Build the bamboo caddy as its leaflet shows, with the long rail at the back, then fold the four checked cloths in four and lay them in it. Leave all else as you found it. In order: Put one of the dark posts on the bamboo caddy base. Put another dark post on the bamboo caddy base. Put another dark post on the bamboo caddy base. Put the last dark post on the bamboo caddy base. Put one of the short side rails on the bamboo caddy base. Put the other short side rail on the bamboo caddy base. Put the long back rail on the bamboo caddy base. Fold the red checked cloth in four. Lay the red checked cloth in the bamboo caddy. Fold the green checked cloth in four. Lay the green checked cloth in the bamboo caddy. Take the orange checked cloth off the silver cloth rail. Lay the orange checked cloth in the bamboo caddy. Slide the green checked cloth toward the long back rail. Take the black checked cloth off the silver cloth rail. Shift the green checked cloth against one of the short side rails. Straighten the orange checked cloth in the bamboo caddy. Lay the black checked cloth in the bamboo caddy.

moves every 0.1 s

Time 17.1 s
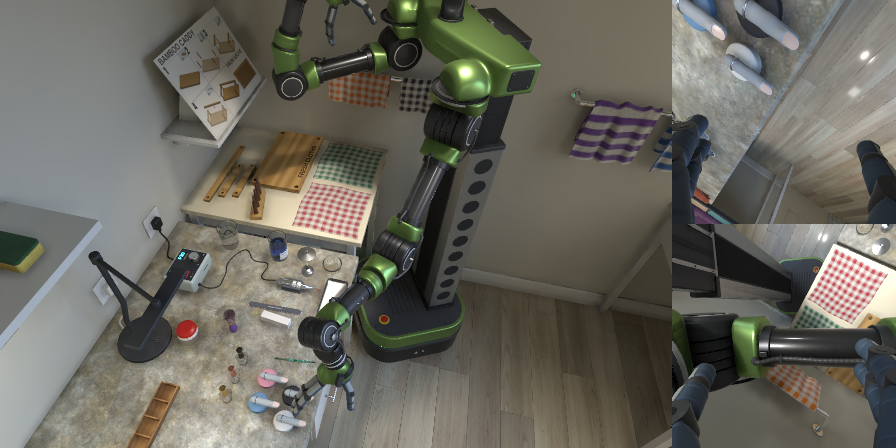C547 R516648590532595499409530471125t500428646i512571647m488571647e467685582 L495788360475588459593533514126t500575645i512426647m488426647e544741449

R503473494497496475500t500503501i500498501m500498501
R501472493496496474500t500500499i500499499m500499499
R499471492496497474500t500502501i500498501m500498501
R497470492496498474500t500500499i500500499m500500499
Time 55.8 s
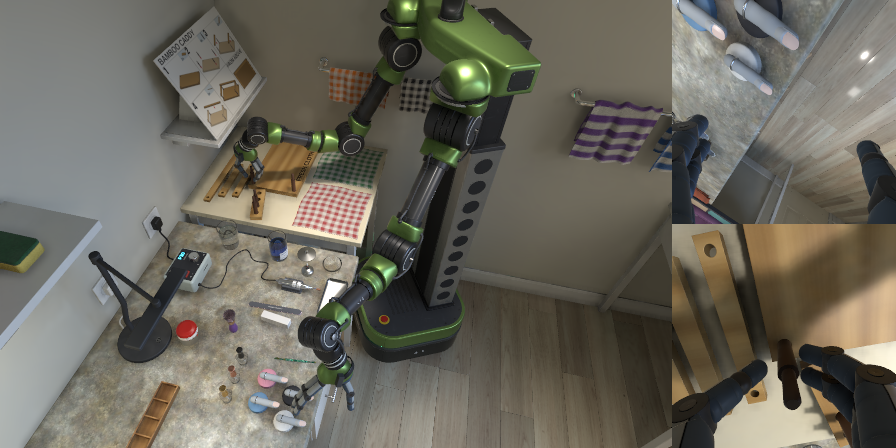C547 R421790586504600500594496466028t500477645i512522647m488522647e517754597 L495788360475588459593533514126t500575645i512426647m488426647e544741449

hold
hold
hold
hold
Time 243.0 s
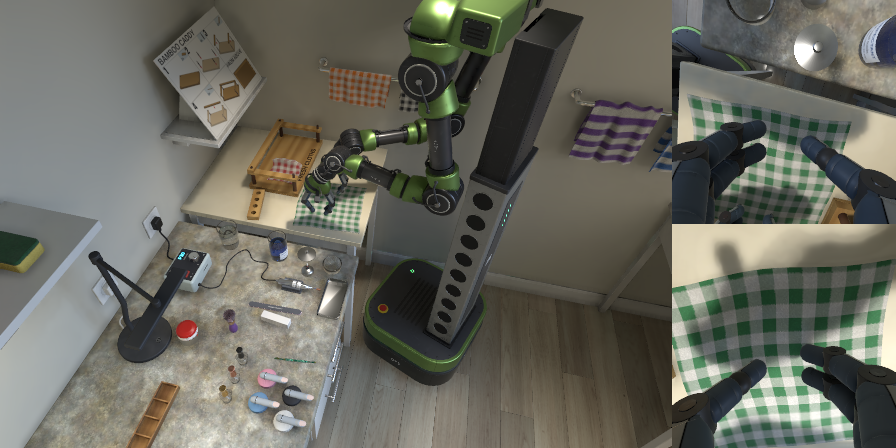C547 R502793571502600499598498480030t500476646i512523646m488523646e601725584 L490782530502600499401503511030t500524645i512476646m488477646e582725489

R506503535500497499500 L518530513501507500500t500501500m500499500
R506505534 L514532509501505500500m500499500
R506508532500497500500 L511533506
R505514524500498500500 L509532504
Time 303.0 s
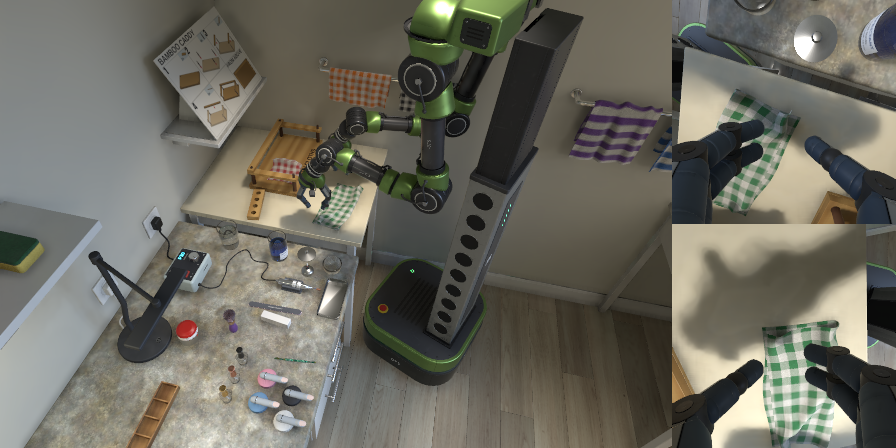C547 R510782586508600497593492463036t500473646i512526647m488526647e608726588 L485779534508600498400508505036t500527645i512474647m488474647e574727493

R500500490501518501500t500498500i500502500m500502500 L480486484501493503500
R500500489501521501500 L477484482501492504500
R500501488501522502500t500498500i500502500m500502500 L475483481501491504500
R499501488501523502500 L474482480500490504500
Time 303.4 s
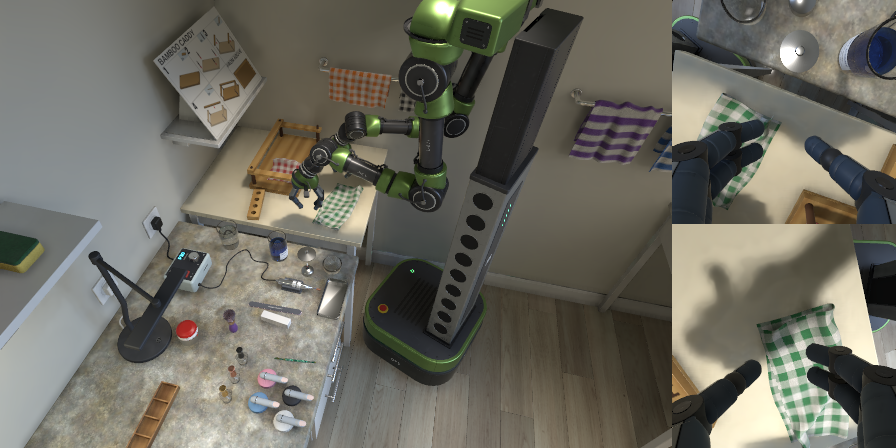C547 R509782583507600497585493448040t500471646i512528647m488528647e606726587 L479775530505600499400505499036t500527645i512474647m488474647e572727495

R499501487502523502500t500498500i500502500m500502500 L475482480500490504500
R499500488502523501500m500501500 L477483479500489504500
R500500487502523501500m500502500 L478485479500487503500
R500500488501523501500i500501500m500501500 L482487480500486502500
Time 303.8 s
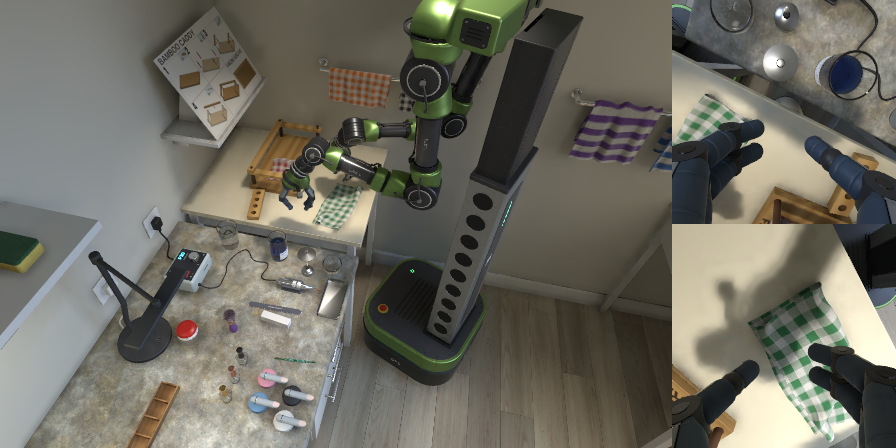C547 R509782579504600497568495426044t500469646i512530647m488530647e603725585 L471769522501600500401501486036t500527645i512474647m488474647e569728498

R500500487501523502500t500499500i500502500m500502500 L484489481500485501500
R500502487501523502500m500501500 L487490482500484501500
R500503486501523501500t500498500m500501500 L488491482500484501500
R499505484501523501500 L488491482500484500500
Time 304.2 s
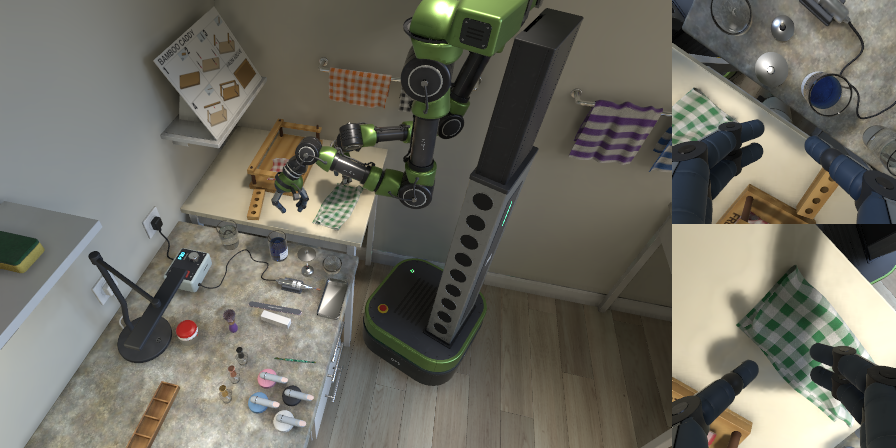C547 R508783575501600497548497412046t500468646i512531647m488531647e600724582 L465766517500600501405500470036t500527645i512474647m488474647e564728500

R499507481501523500500i500501500m500501500 L488491482499485500500
R498509479500523500500 L488491483499485500500
R498510478500523500500t500499500m500501500 L488491483499485500500
R498510478500523500500 L489491483500484500500
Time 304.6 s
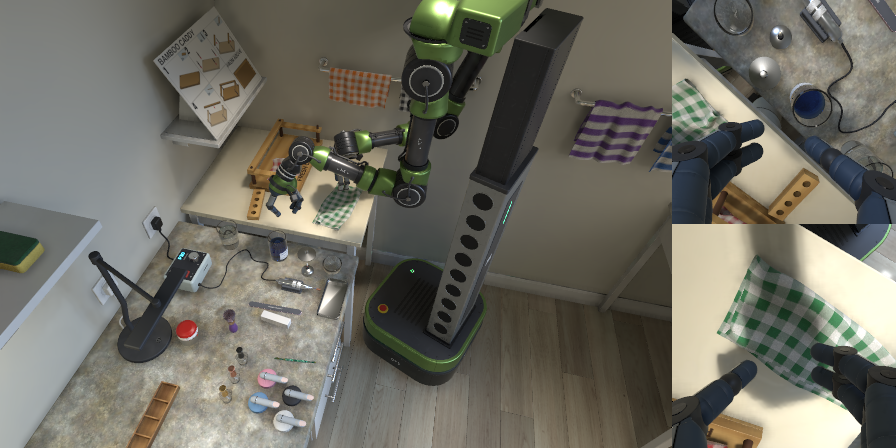C547 R508785570501600498527498404048t500467646i512532647m488532647e594722579 L462764512500600500410500456036t500527645i512474647m488474647e559728501

R499510478500523500500i500501500m500501500 L489490483500484500500
R499511478500523500500 L489491482500484500500
R499512478500522501500 L489491483500485500500
R499519482500518500500 L489492484500486500500
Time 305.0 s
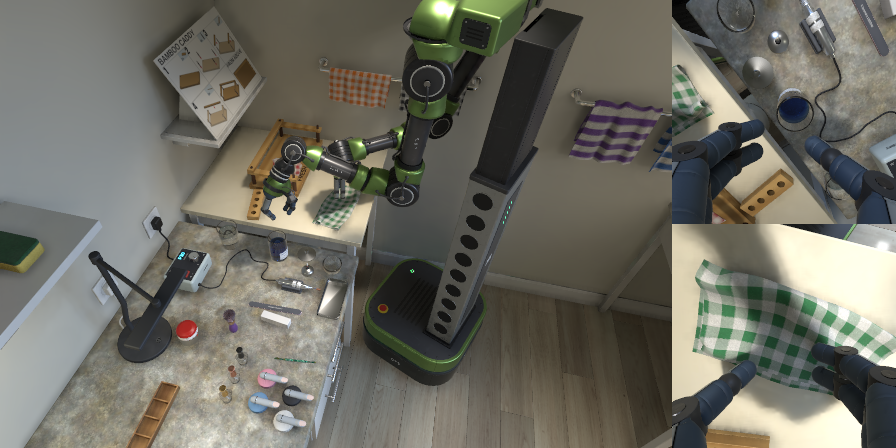C547 R507789562500600498500498400049t500467646i512532647m488532647e587719575 L458761506500600500420500440036t500527645i512474647m488474647e554728502

R500525487500513500500 L490492485500487500500
R501527493 L492493488499490500500
R501525497 L495494491499492500500
R501517499 L497496495
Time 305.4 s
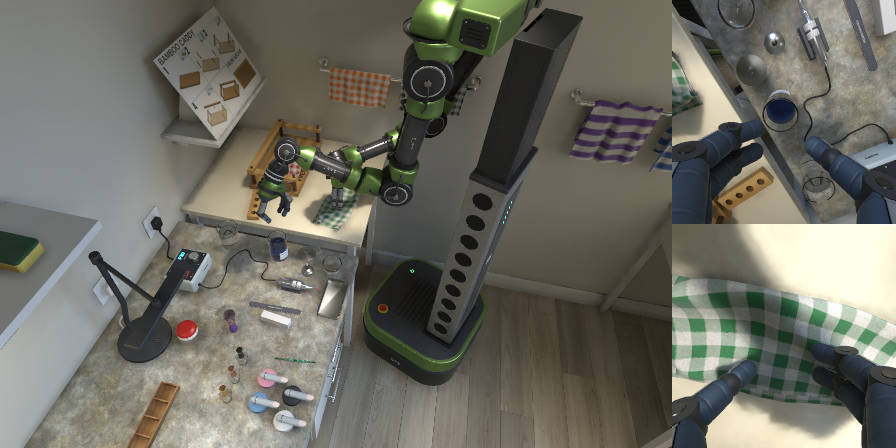C547 R506796559500600498489498401049t500467646i512533647m488532647e582715572 L454760502500600500427500431036t500527645i512474647m488474647e549728503

L500497497500497500500
hold
hold
L501499500
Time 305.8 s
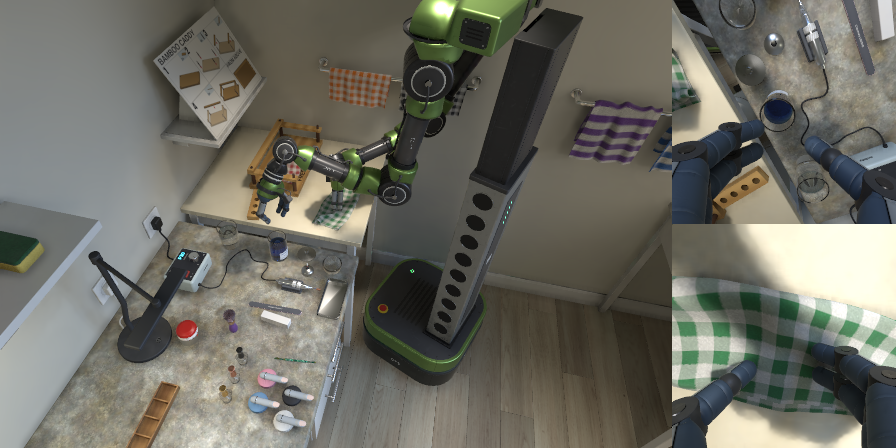C547 R506800558500600498489498401049t500467646i512533647m488532647e581715572 L454759501500600500430500429036t500527645i512474647m488474647e549728503

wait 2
R502500501
R502501501
R502502501
R501503500
R501503500
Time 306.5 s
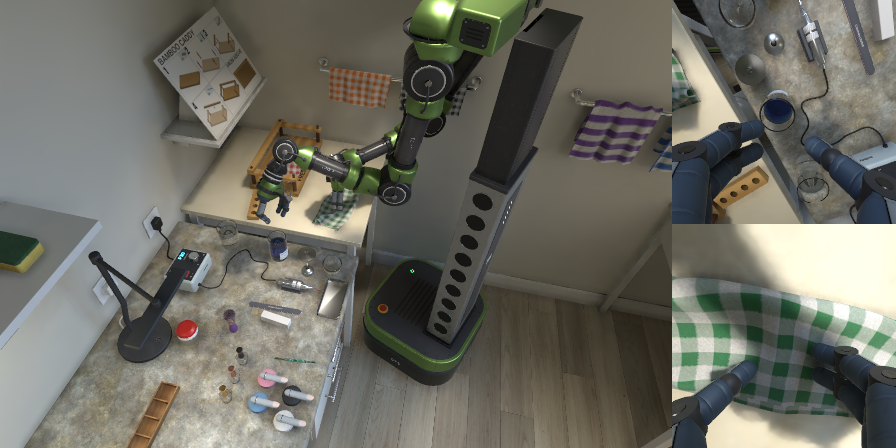C547 R506800559500600498489498401049t500467646i512533647m488532647e581715572 L454759501500600500430500429036t500527645i512474647m488474647e548728503

R501503500
R501503500
R501504500
R501505500
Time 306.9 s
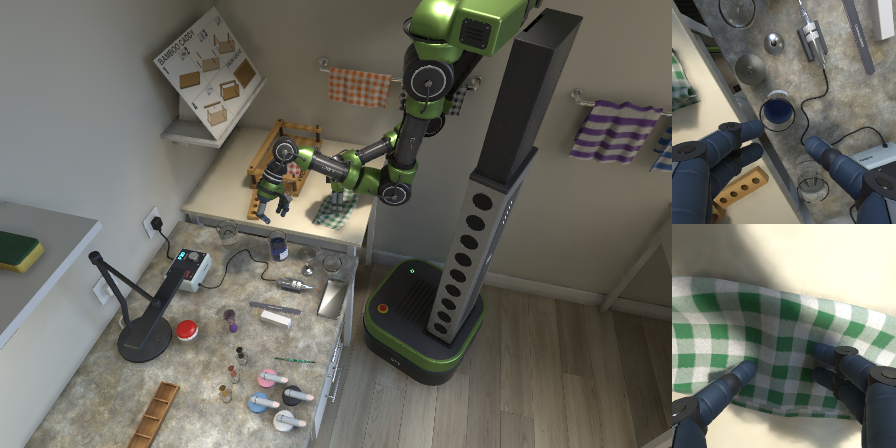C547 R506801559500600498489498401049t500467646i512533647m488532647e580714571 L454759501500600500430500429036t500527645i512474647m488474647e548728503

Rt500499500
hold
hold
Rm500501500
R502503500
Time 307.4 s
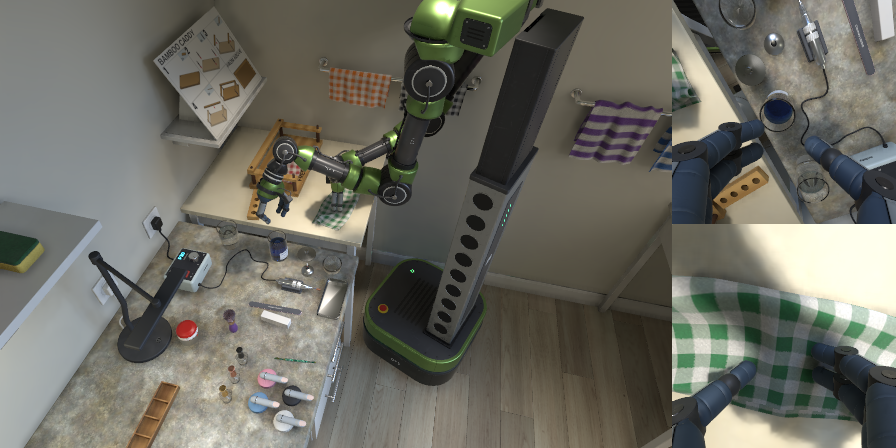C547 R506801559500600499489499401049t500466645i512532647m488532647e579714571 L454759501500600500430500429036t500527645i512474647m488474647e548728503

hold
Ri500501500
Rt500499501
R502500501499501501500
R502494501498502501500m500501500
R503489502498505500500
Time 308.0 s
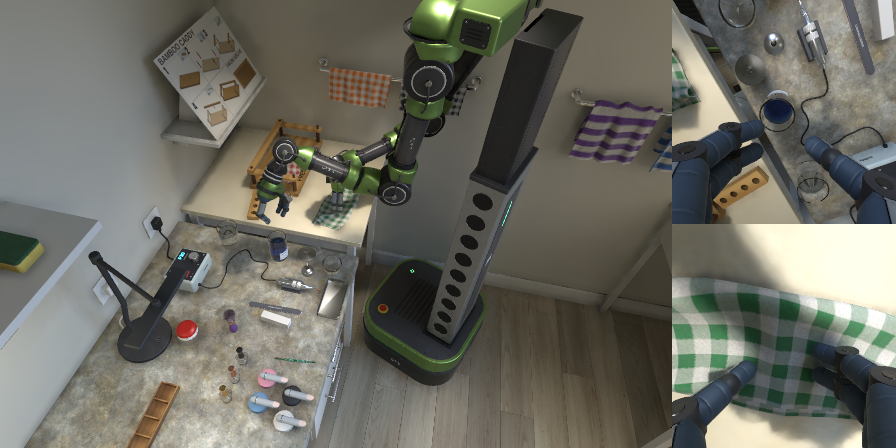C547 R506801559499600498487498401051t500466646i512533647m488533647e580714571 L454759501500600500430500429036t500527645i512474647m488474647e548728503

R502486502498510500500
R502488501499515500500
R502494500499518500500t500501500
R501502500500516500500
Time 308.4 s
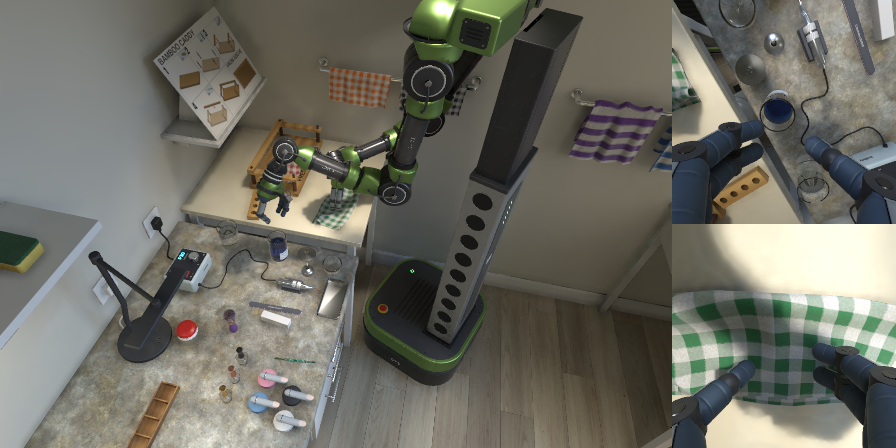C547 R506798559499600497473497404051t500466646i512533647m488533647e580714572 L454759501500600500430500429036t500527645i512474647m488474647e548728503

R501509500
R501511500500505500500
R501508500
hold
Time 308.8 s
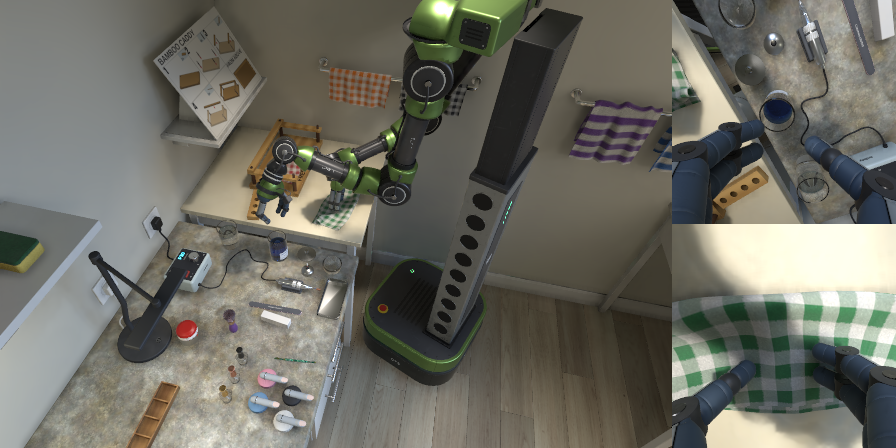C547 R506801559499600497467497406050t500466646i512533647m488533647e577713571 L454759501500600500430500429036t500527645i512474647m488474647e548728503

hold
Rt500500499
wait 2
R501501500
R502502500
R502503500
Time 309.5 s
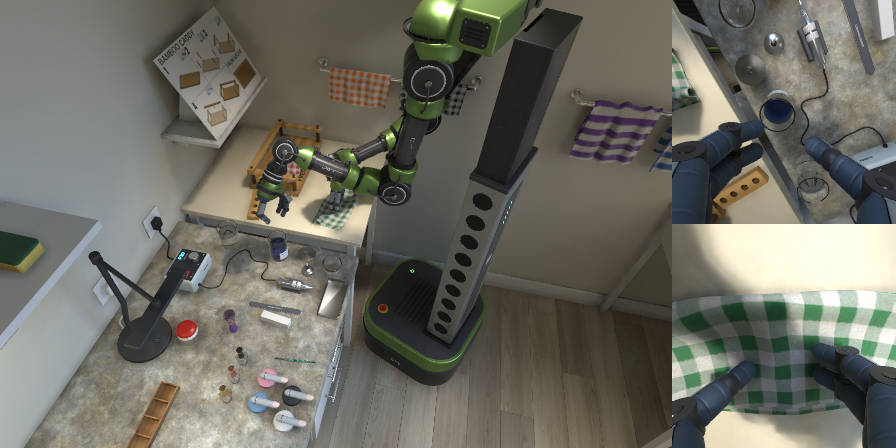C547 R506801559499600497466497406050t500466645i512533647m488533647e577712571 L454759501500600500430500429036t500527645i512474647m488474647e548728503

R502504500t500500501
hold
hold
hold
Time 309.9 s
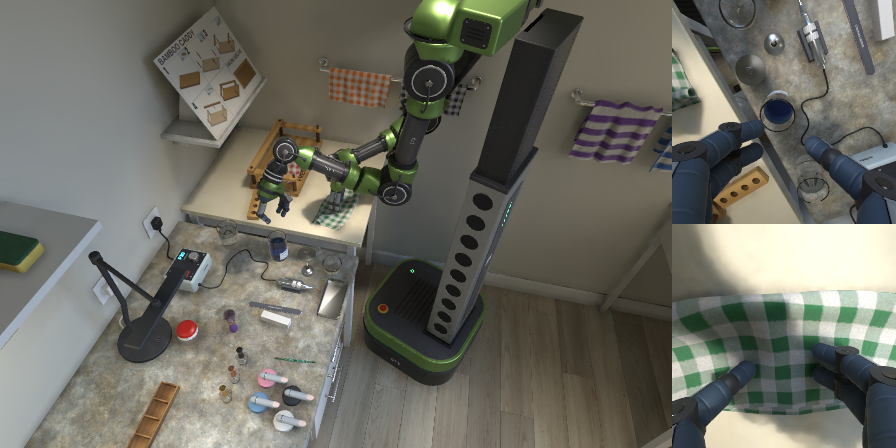C547 R506801559499600498466498406050t500466645i512533647m488533647e576712571 L454759501500600500430500429036t500527645i512474647m488474647e548728503

R502503500
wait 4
Rt500508500i500492500m500492500
Rt500512500i500488500m500488500
Rt500512500i500489500m500489500
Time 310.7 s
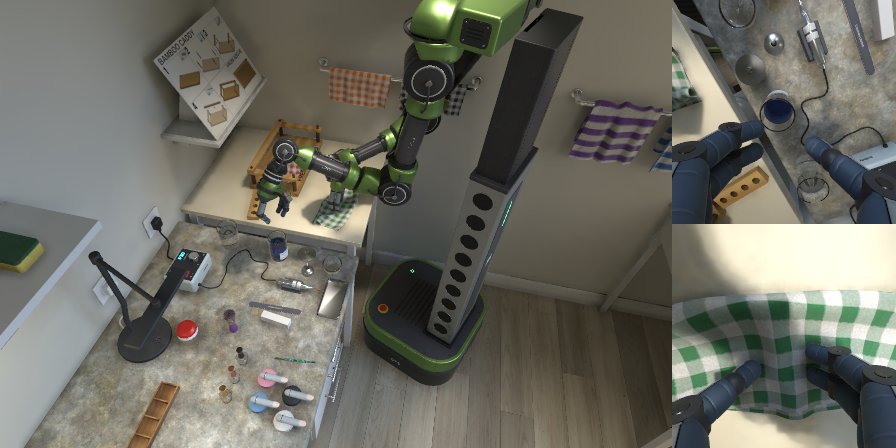C547 R506801559499600498466498406035t500473645i512525647m488525647e576712571 L454759501500600500430500429036t500527645i512474647m488474647e548728503

R502503500t500506499i500496499m500496499
Rt500511497i500492498m500491498
Rt500515495i500488496m500488496
Ri500490497
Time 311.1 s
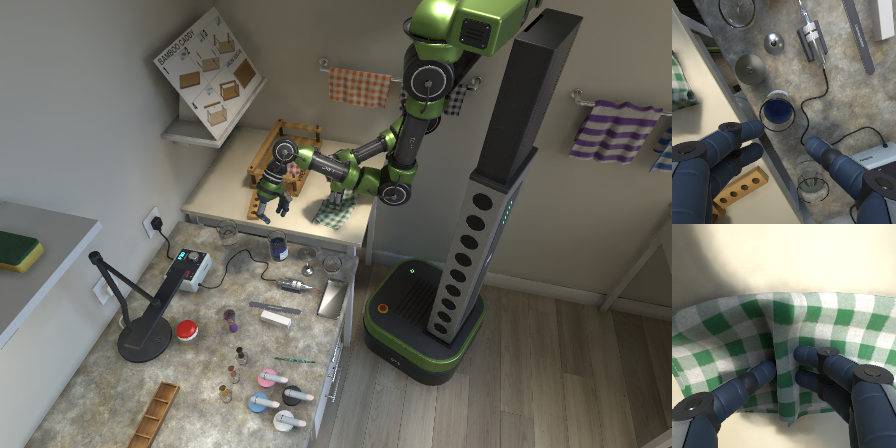C547 R506802559499600497467497406015t500484643i512517645m488517645e576712571 L454759501500600500430500429036t500527645i512474647m488474647e548728503

Rt500507498i500493498m500493498
Rt500500501i500498501m500498501
Rt500497503i500501502m500501502
Rt500502500i500497500m500498500
Rt500507498i500494498m500494498
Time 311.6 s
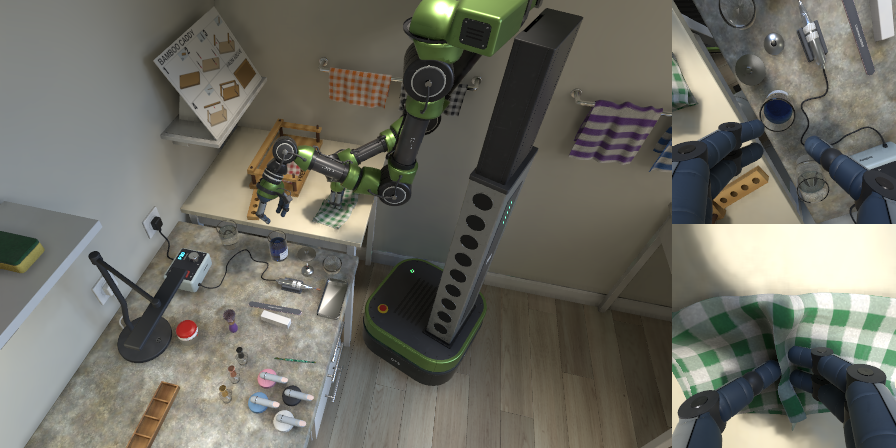C547 R506802559499600497467497406006t500489642i512512644m488512644e576712571 L454759501500600500430500429036t500527645i512474647m488474647e548728503

Ri500493498m500493498
Rt500506498
Rt500506498i500494498m500494498
Ri500494498m500494498
Rm500493498
Rt500506498i500493498
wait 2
Rm500493498
R501499501t500507497
R501497501m500492497
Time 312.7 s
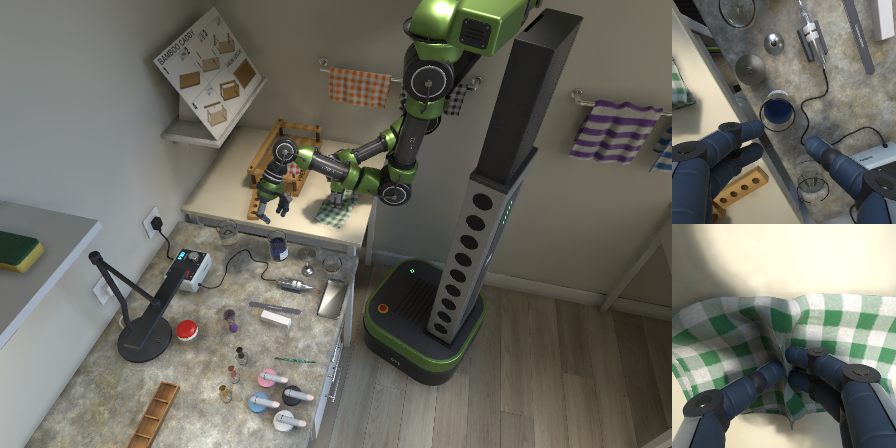C547 R506802559499600497467497406000t500492642i512509645m488509645e576712571 L454759501500600500430500429036t500527645i512474647m488474647e548728503

R501493501i500493497
R501488501t500507497
R501485500
R502483500500501499500
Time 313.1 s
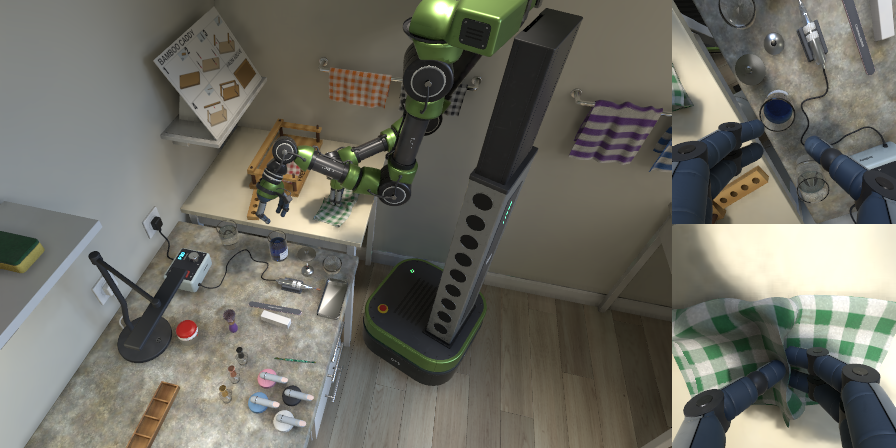C547 R506799559499600497466497406000t500493642i512509644m488509645e578713572 L454759501500600500430500429036t500527645i512474647m488474647e548728503

R502483500
R502483500
R501483500501500500500
R501483501
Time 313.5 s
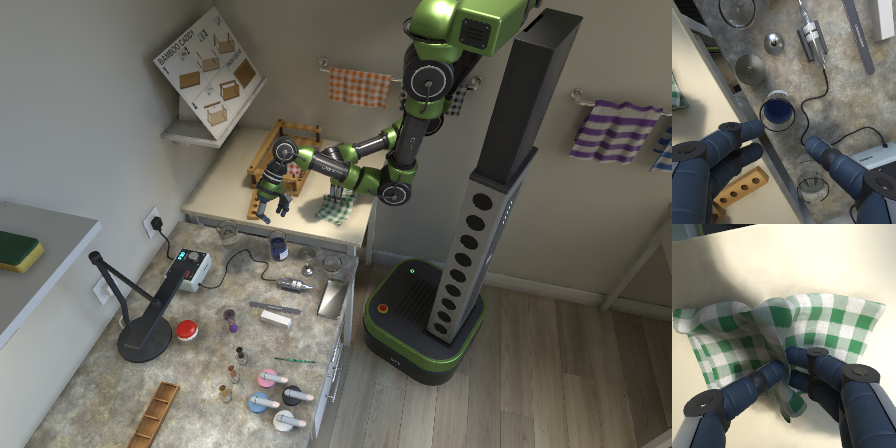C547 R506794559500600497466497406000t500493642i512509644m488509645e579714572 L454759501500600500430500429036t500527645i512474647m488474647e548728503

R501483500
R501484501
R501487500
R501489500
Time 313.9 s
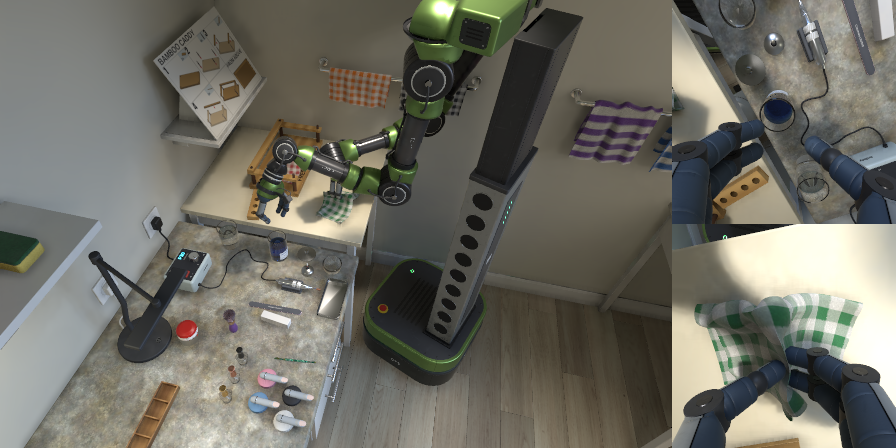C547 R506789559499600498466498406000t500493642i512509644m488509645e580715573 L454759501500600500430500429036t500527645i512474647m488474647e548728503

R501493500
R501495500
hold
hold
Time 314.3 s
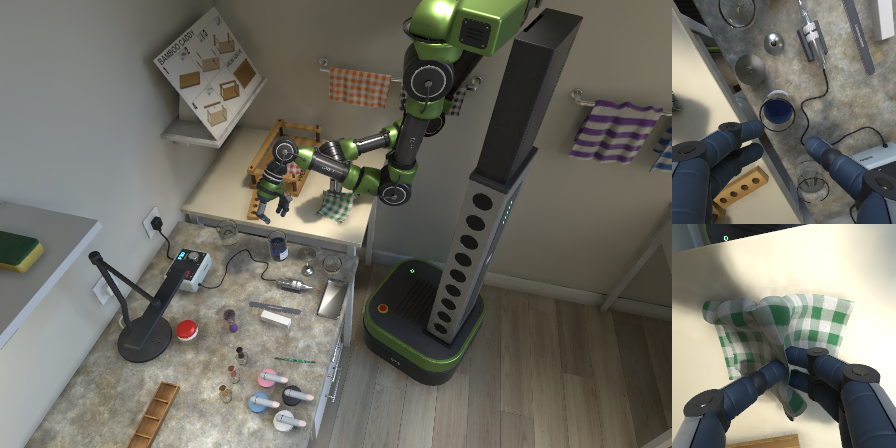C547 R506788559499600498466498406000t500493642i512509644m488509645e580715573 L454759501500600500430500429036t500527645i512474647m488474647e548728503

hold
R501494501499501503500
R501487502497501507500
R502479503495502512500
R502472503493502516500
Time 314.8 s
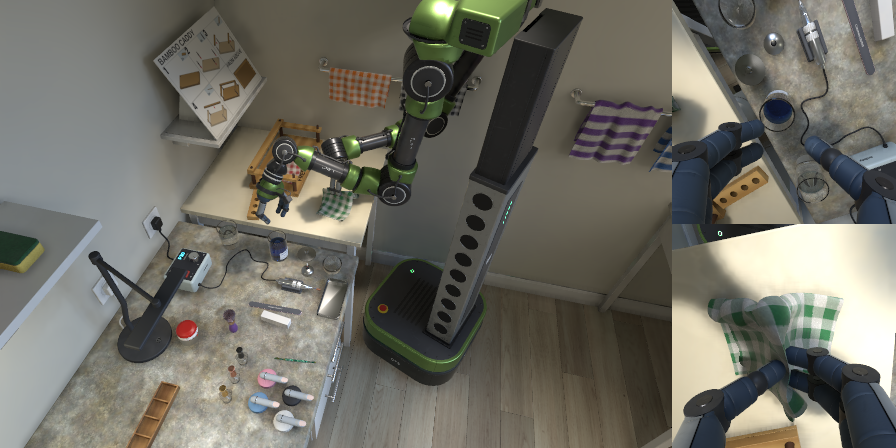C547 R506785559494600496465494406000t500493642i512509644m488509645e584717574 L454759501500600500430500429036t500527645i512474647m488474647e548728503

R502468504492503518500
R502467506492504519500
R500471510493508517500
R499477515494513515500
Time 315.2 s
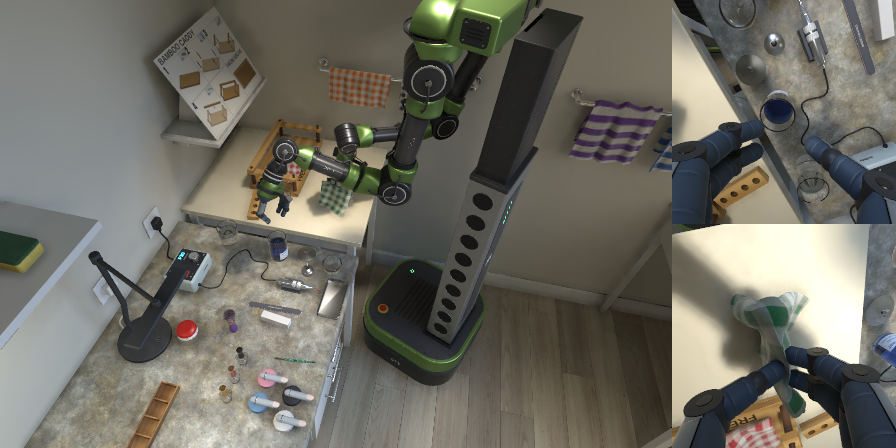C547 R506775561475596488464479409000t500493642i512509644m488509645e595722579 L454759501500600500430500429036t500527645i512474647m488474647e548728503

R497482519494516512500
R497486521495518510500
R497488522495519509500
R497489522495519509500
